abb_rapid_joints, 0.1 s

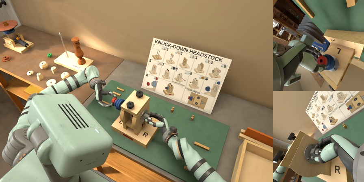R joints 46 56 -54 118 -142 10 -53, 460 -14 146, -12 99 7, 93 13 -34, 21, tips 13 22 104, 20 55 105, 6 56 105. L joints 52 56 -39 76 -73 121 -60, 468 179 148, 9 -99 4, 93 10 34, 25, tips 13 -19 104, 20 -57 106, 5 -56 105. Torso joints 240. Base. Camera -18 -256 908, 58 36 -74, 50 -87 -3
T_ROB_R: MoveAbsJ [45.9,56.0,-54.0,118.2,-141.5,10.4,-52.6], vmax, fine, tool0;
T_ROB_R: g_MoveTo 20.7;
T_ROB_R: Set_thumb [12.9,22.3,104.3];
T_ROB_R: Set_index [19.6,54.8,104.7];
T_ROB_R: Set_middle [6.0,56.4,104.9];
T_ROB_L: MoveAbsJ [51.6,56.2,-39.1,75.6,-72.9,120.9,-60.1], vmax, fine, tool0;
T_ROB_L: g_MoveTo 25.0;
T_ROB_L: Set_thumb [12.8,-19.0,104.4];
T_ROB_L: Set_index [20.3,-57.1,105.8];
T_ROB_L: Set_middle [5.0,-56.0,105.3];
Set_torso [240.5];
Set_base [0.0,0.0,0.0];

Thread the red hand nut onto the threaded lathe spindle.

T_ROB_R: MoveAbsJ [46.0,56.0,-54.3,118.0,-141.4,10.2,-52.6], vmax, fine, tool0;
T_ROB_R: g_MoveTo 5.2;
T_ROB_R: Set_thumb [12.3,38.4,99.3];
T_ROB_R: Set_index [18.6,49.6,103.4];
T_ROB_R: Set_middle [5.6,48.0,101.8];
T_ROB_L: MoveAbsJ [51.6,56.8,-39.5,75.0,-73.1,122.1,-61.4], vmax, fine, tool0;
T_ROB_L: g_MoveTo 9.9;
T_ROB_L: Set_thumb [13.7,-35.7,99.7];
T_ROB_L: Set_index [18.9,-47.6,103.3];
T_ROB_L: Set_middle [5.4,-48.7,102.1];
Set_base [0.0,0.2,0.0];
